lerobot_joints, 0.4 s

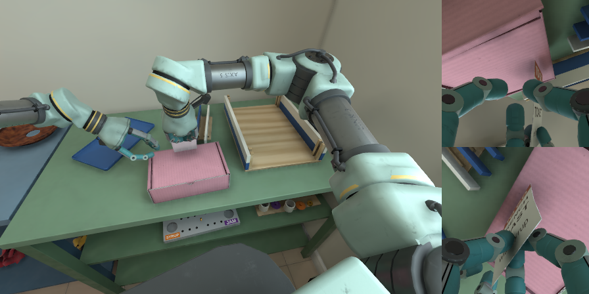R joints 100 28 -91 108 -141 111 54, 552 -113 174, 40 -8 -91, -90 17 -41, 0, tips 0 -9 145, 7 3 146, -4 2 146. L joints 106 14 -132 64 -24 65 -12, 584 -20 135, -15 -69 -71, 99 -13 -8, 17, tips 0 17 146, 15 -8 147, -14 -8 146. Torso joints 402. Base. Head -25 43. Camera 103 -35 543, 67 -31 -68, -42 -91 0
{"right_j1.pos": 99.5, "right_j2.pos": 28.1, "right_j3.pos": -90.6, "right_j4.pos": 107.7, "right_j5.pos": -141.2, "right_j6.pos": 111.2, "right_j7.pos": 53.7, "right_grip.pos": 0, "right_thumb_x.pos": 0.0, "right_thumb_y.pos": -9.4, "right_thumb_z.pos": 145.5, "right_index_x.pos": 6.7, "right_index_y.pos": 2.8, "right_index_z.pos": 145.7, "right_middle_x.pos": -4.2, "right_middle_y.pos": 2.2, "right_middle_z.pos": 146.3, "left_j1.pos": 106.0, "left_j2.pos": 13.7, "left_j3.pos": -131.5, "left_j4.pos": 64.5, "left_j5.pos": -23.6, "left_j6.pos": 64.6, "left_j7.pos": -12.2, "left_grip.pos": 12, "left_thumb_x.pos": 0.0, "left_thumb_y.pos": 16.7, "left_thumb_z.pos": 146.3, "left_index_x.pos": 14.7, "left_index_y.pos": -8.3, "left_index_z.pos": 146.5, "left_middle_x.pos": -14.3, "left_middle_y.pos": -8.4, "left_middle_z.pos": 146.3, "t1.pos": 401.6, "forward.pos": 0.0, "left.pos": 0.0, "turn_left.pos": 0.0, "pan.pos": -24.5, "tilt.pos": 42.6}

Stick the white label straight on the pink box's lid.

{"right_j1.pos": 96.7, "right_j2.pos": 28.6, "right_j3.pos": -91.7, "right_j4.pos": 115.1, "right_j5.pos": -144.7, "right_j6.pos": 112.1, "right_j7.pos": 60.4, "right_grip.pos": 0, "right_thumb_x.pos": 0.0, "right_thumb_y.pos": -0.7, "right_thumb_z.pos": 141.4, "right_index_x.pos": -6.9, "right_index_y.pos": -3.7, "right_index_z.pos": 137.5, "right_middle_x.pos": 9.4, "right_middle_y.pos": -6.0, "right_middle_z.pos": 137.3, "left_j1.pos": 102.9, "left_j2.pos": 10.8, "left_j3.pos": -128.2, "left_j4.pos": 60.6, "left_j5.pos": -27.3, "left_j6.pos": 67.5, "left_j7.pos": -6.7, "left_grip.pos": 12, "left_thumb_x.pos": 0.0, "left_thumb_y.pos": 16.5, "left_thumb_z.pos": 146.8, "left_index_x.pos": 14.3, "left_index_y.pos": -8.7, "left_index_z.pos": 146.7, "left_middle_x.pos": -14.8, "left_middle_y.pos": -8.9, "left_middle_z.pos": 146.6, "t1.pos": 401.6, "forward.pos": 0.0, "left.pos": 0.0, "turn_left.pos": 0.0, "pan.pos": -24.5, "tilt.pos": 42.6}
